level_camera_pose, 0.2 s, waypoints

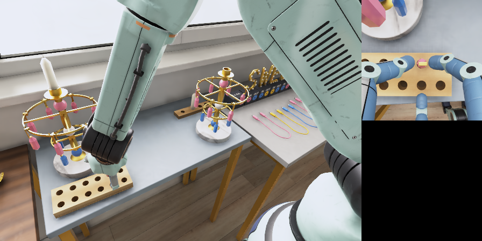R -181 493 393, -26 86 44, 96 26 6, 49, tips 0 -19 146, 16 10 146, -51 30 147. Base. Camera 574, 4 62 78, 100 -7 0
R455623348474586544596526506049t500500500i500500500m500500500 B500500500

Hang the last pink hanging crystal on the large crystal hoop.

R455623348474586544596526506046t500503501i497498500
